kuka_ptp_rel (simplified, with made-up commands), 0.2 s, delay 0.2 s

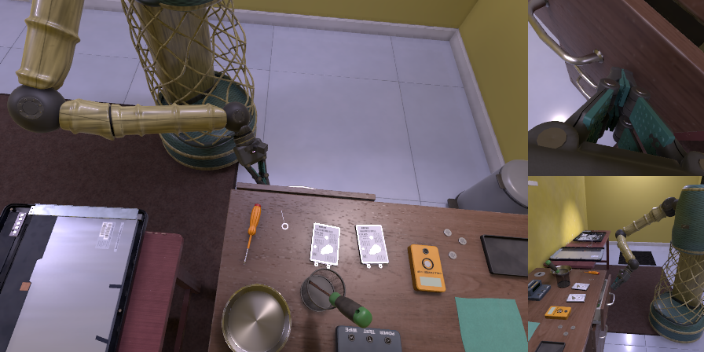R joints 37 50 105 114 -2 69 89, 703 -205 70, 76 -12 -64, -17 -99 0, 0. Torso joints 640. Camera 987 -496 916, -32 33 -89, 65 76 4

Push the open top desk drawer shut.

PTP_REL {A1 0.47, A2 0.38, A3 0.41, A4 -1.34, A5 0.89, A6 -1.62, A7 -0.62}
